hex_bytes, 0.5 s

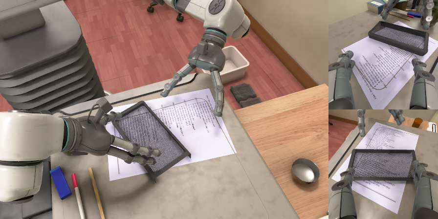R -103 485 308, 59 70 41, 61 -5 -79, 126, tips 0 -75 146, 12 74 147, -12 74 147. L 35 498 412, -38 57 -73, -87 5 50, 126, tips 0 75 145, 12 -74 147, -12 -74 147. Camera 571, -5 79 61, 100 7 0

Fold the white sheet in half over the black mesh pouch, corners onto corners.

7E57FD82E8317ED7F20008008008008008008008008008007EB7FB829800800800000800800800800800800800800800
